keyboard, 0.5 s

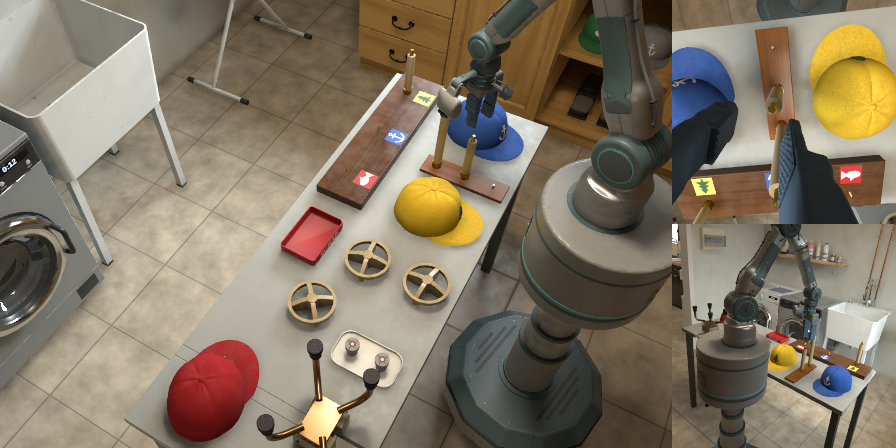R 359 1178 1241, 1 100 -1, -79 0 -61, 44. Base. Camera 1422, 0 80 61, 100 0 0

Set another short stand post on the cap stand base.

> a1 f31 w1
